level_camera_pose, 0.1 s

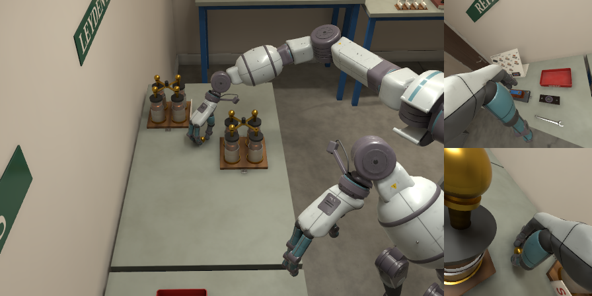R -95 1223 1494, 0 100 0, -78 0 -62, 20, tips 22 37 153, 30 78 155, 6 77 154. L 193 842 637, 0 100 0, 79 0 62, 119, tips 22 14 152, 30 -130 154, 6 -130 154. Base. Camera 1243, -1 65 76, 100 1 0
R476806624500600500422500438020t500500500i500500500m500500500 L548710409500600500579500562119t500500500i500500500m500500500 B500500500

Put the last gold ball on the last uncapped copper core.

R476805624500600500422500438017t500502500i500498499m500500499
